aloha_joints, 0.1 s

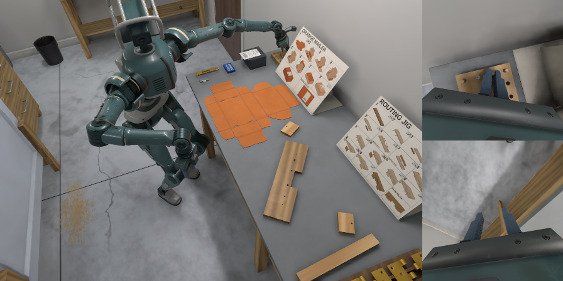R joints 121 59 -124 95 -75 82 22, 471 -350 148, 0 -1 -100, -15 99 0, 41. L joints 84 65 -112 25 -52 49 154, 497 754 48, 47 19 -86, 39 -92 1, 6. Torso joints 357. Base. Camera 989 -875 1176, -39 52 -76, 86 51 -8
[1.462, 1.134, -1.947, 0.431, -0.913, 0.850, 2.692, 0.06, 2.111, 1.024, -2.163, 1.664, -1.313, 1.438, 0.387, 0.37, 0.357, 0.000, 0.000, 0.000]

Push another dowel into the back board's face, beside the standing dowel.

[1.524, 1.159, -1.970, 0.476, -0.961, 0.865, 2.727, 0.00, 2.112, 1.025, -2.163, 1.665, -1.313, 1.438, 0.387, 0.37, 0.357, 0.000, 0.000, 0.000]
